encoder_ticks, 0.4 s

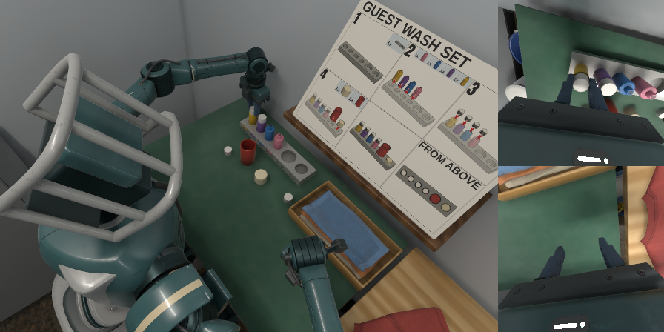R joints 112 78 -108 140 -93 84 -119, 328 -274 122, 17 0 -99, 0 -100 0, 64. L joints 87 32 -84 56 85 -91 24, 607 272 90, 1 0 -100, -1 -100 0, 27. Torso joints 280. Base. Camera 41 -383 939, 38 45 -81, 79 -61 4
3325,2933,817,3636,994,3003,699,64,3034,2410,1089,2687,3016,1008,2317,27,280,0,0,2048

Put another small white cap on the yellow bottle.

3325,2933,817,3636,994,3003,699,64,3033,2411,1092,2686,3019,1009,2315,42,280,0,0,2048
